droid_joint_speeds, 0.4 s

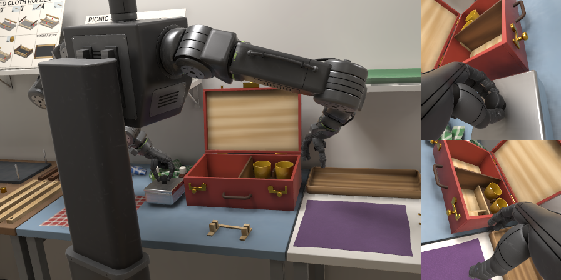R joints 49 69 -74 98 102 -41 -50, 459 -286 982, 0 0 -100, 47 88 0, 66, tips 13 0 104, 20 79 105, 5 78 106, -8 34 55, -18 33 50. L joints 10 68 -64 119 17 -28 34, 325 216 885, 0 0 -100, -77 64 0, 20, tips 13 -23 104, 20 -56 105, 4 -55 105, -8 -34 48, -18 -34 43. Torso joints 894. Base. Camera -725 -876 1468, 74 61 -29, 61 -78 -8

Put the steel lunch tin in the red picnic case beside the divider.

[0.00, 0.00, 0.00, 0.00, 0.00, 0.00, 0.00, 0.18, 0.000, 0.000, 0.000, 0.000, 0.000, 0.000, 0.000, 0.000, 0.000, 0.000, 0.000, 0.000, 0.000, 0.000, 0.000, 0.05, 0.13, 0.03, 0.19, 0.10, -0.09, 0.00, 0.94, 0.000, 0.000, 0.000, 0.000, 0.000, 0.000, 0.000, 0.000, 0.000, -0.002, -0.002, -0.002, -0.001, -0.002, 0.000, 0.000, 0.000, 0.000, 0.000]
